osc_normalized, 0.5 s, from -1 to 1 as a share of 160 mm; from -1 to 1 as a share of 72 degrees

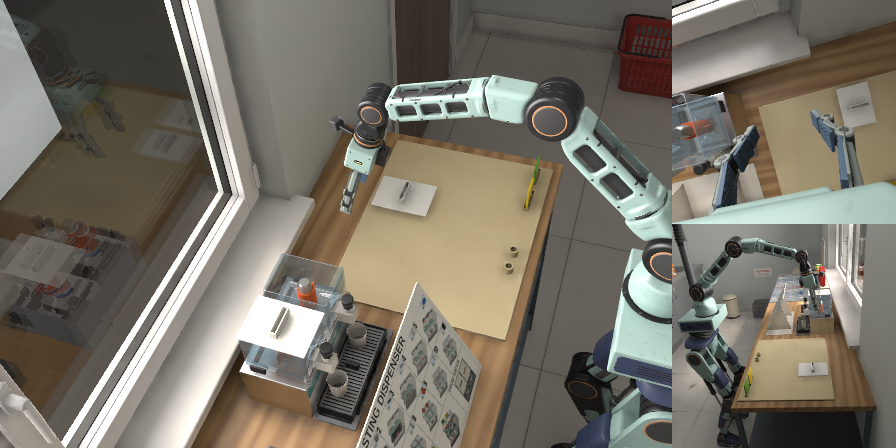R 710 -59 283, 24 0 -97, 0 -100 0, 90. Base. Camera 203 1071 1583, 30 -59 -75, -93 -36 -8

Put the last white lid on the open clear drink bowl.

[0.000, 0.000, 0.000, 0.000, 0.000, 0.000, -0.31, 0.000, -0.053, 0.000]
